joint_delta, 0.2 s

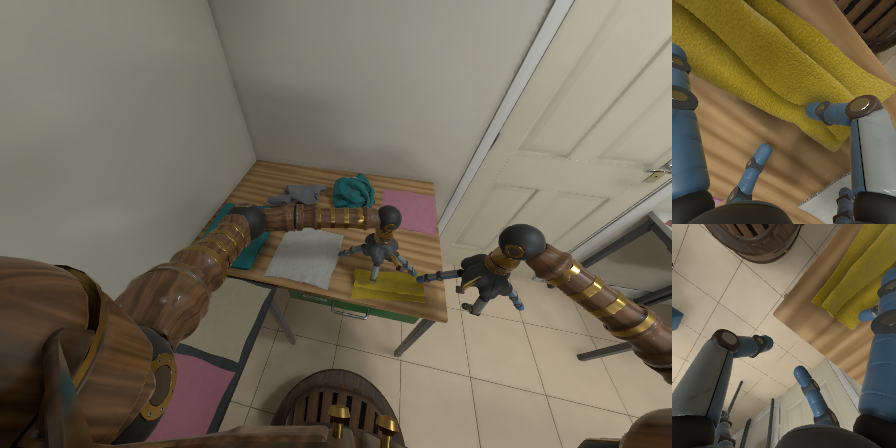R joints 80 66 -99 131 66 -99 58, 479 -339 906, 0 0 -100, 99 -12 0, 51, tips 0 -35 179, 146 0 157, 0 35 178, -146 0 158. L joints 20 63 -96 95 63 -87 71, 595 -59 802, 0 0 -100, -99 12 0, 75, tips 0 54 176, 146 0 157, 0 -41 179, -146 0 157. Torso joints 353. Base. Head 11 49. Camera 113 12 1594, 64 12 -76, 18 -98 0

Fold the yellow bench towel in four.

R499501503501503498501501t500499499i500500500m500500500r500500501 L503507490510504506510503t500501503i501500500m500499500r501500500 T498 B500500500
